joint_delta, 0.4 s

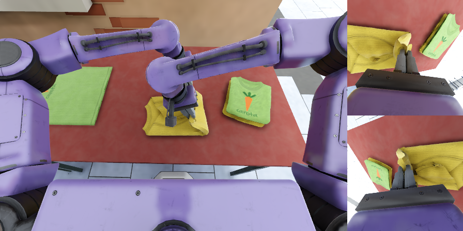R joints 120 14 70 113 -29 -115 126, 359 -60 146, 0 -41 -91, -1 91 -41, 7. L joints 104 21 79 90 -46 -73 -94, 499 -59 151, 0 -40 -92, 1 -92 40, 7. Torso joints 692. Base. Head 0 62. Camera 115 -1 589, 47 0 -88, 0 -100 0

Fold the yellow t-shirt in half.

R456340468379512490527498 L433628499585442581414498 B500500500 E499500
